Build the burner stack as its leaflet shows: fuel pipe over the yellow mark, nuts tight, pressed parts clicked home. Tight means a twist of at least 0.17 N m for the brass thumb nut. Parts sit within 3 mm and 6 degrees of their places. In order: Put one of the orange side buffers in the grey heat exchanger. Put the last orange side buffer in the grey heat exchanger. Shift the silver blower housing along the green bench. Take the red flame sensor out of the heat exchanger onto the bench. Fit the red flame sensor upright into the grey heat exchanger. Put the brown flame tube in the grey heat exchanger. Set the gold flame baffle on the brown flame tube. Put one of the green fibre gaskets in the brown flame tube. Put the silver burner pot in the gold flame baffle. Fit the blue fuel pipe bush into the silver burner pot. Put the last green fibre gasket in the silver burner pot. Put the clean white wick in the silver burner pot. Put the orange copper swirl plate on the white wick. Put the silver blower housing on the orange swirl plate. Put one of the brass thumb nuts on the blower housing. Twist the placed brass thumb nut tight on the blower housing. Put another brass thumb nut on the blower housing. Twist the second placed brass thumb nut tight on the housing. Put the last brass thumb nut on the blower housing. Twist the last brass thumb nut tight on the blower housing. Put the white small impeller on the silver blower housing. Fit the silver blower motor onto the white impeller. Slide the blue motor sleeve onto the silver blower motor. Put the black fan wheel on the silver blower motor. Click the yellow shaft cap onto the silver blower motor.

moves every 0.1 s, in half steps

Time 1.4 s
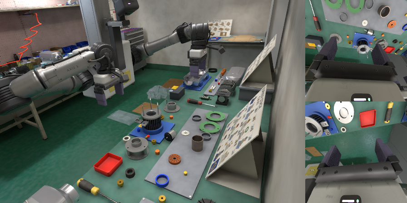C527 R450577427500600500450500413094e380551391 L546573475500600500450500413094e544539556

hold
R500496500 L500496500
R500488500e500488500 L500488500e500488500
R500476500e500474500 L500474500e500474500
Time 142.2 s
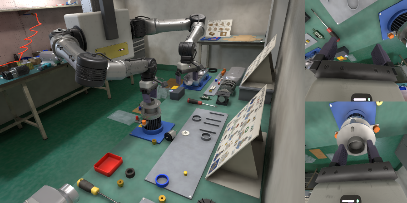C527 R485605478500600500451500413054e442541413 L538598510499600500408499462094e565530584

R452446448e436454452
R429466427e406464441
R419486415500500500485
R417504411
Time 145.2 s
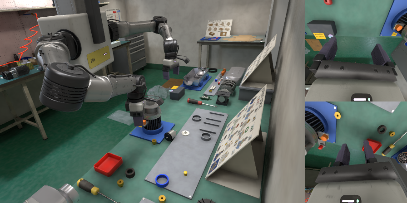C527 R475611432500600500501500400039e441536363 L516598538500600499439499420094e506530614

B492463573
B491468566
B490473558
L500500502502502500500 B491478548
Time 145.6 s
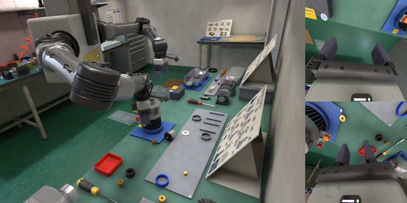C527 R480611435500600500519500402039e460536361 L501598546500600500455499411094e476530620

B492483537
B494489526
B497494514
hold
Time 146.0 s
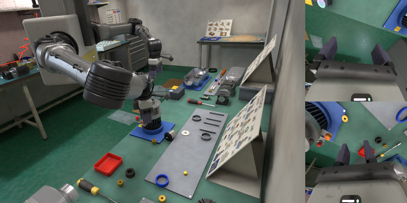C527 R481611436500600500526500403039e468536361 L495598549500600500460500408094e463530620

hold
hold
hold
hold
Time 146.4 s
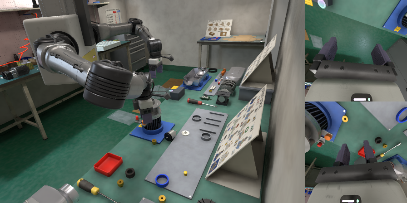C527 R481611436500600500526500403039e468536361 L496598549500600500460500408094e463530620

R502502496
R503508480500502500500
R508518458500504500500
R515528427500508500500
